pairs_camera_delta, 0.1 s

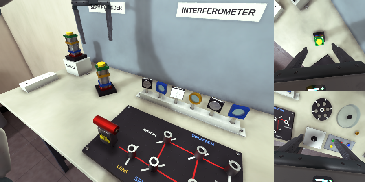R 466 98 132, 0 82 57, 92 22 -32, 128. L -164 -216 550, 0 82 57, 90 -25 36, 100. Base. Head 23 35. Camera 396, 0 -82 -57

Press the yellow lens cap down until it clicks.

done
